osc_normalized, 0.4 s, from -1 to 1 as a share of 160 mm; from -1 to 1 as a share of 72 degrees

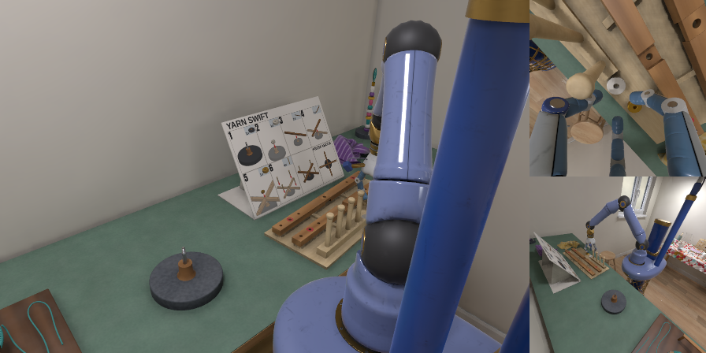R 338 -375 898, 0 0 -100, 48 -88 0, 43, tips 0 -33 146, 24 14 144, -24 14 144. Base. Camera -169 472 1471, 67 -58 -47, -65 -76 1

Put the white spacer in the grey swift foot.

[0.003, 0.024, -0.229, 0.000, 0.000, 0.000, 0.22, 0.000, -0.048, 0.019, 0.078, 0.043, 0.025, -0.072, 0.043, 0.025, 0.000, 0.000, 0.000]
